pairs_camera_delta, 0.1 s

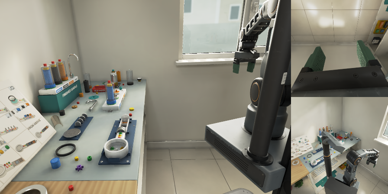R 547 -150 980, 4 94 35, -99 9 -14, 77. Base. Camera 427, -4 -94 -35

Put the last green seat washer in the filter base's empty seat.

position x=-1 y=+1 z=+1 rotation rx=-0.1 ry=+0.0 rz=-0.1 | base forward=+23 left=+0 turn_left=-1.5
